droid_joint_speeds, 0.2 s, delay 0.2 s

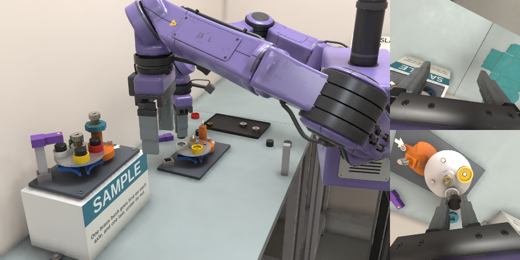R joints 110 31 70 94 -44 -96 60, 519 -108 126, 0 0 -100, -46 89 0, 24. L joints 156 59 45 98 -13 -128 75, 450 350 324, 0 0 -100, 0 100 0, 94. Torso joints 687. Base. Camera 239 1045 653, 18 -90 -41, -98 -20 -1

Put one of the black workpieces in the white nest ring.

[0.01, -0.02, -0.02, -0.01, 0.01, -0.01, 0.01, 0.85, 0.00, 0.00, 0.00, 0.00, 0.00, 0.00, 0.00, 0.00, 0.000, 0.000, 0.000, 0.00]
